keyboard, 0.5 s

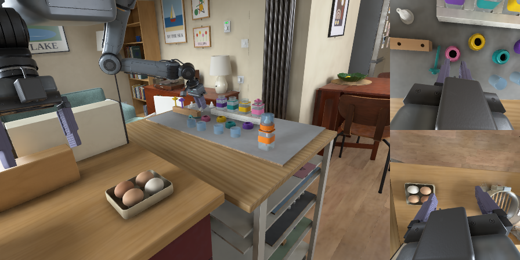R -274 157 351, 23 94 -25, -55 -9 -83, 94. L 15 332 1192, 29 93 22, 62 0 -79, 26. Base. Camera 436, -3 37 93, 100 7 0

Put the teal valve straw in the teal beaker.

L> a79 f17 w13 i1 e1 l2
